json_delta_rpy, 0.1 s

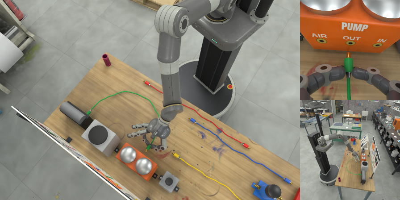R 718 211 52, 66 8 -75, 21 -97 8, 10, tips 0 -20 158, 30 112 168, 0 13 160, -30 127 154. Base. Camera 823 460 1297, -21 -32 -92, -75 66 -7

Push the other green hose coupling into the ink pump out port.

{"arm": {"position": {"x": 1.4, "y": -0.2, "z": 0.5}, "grip": 0.00}}
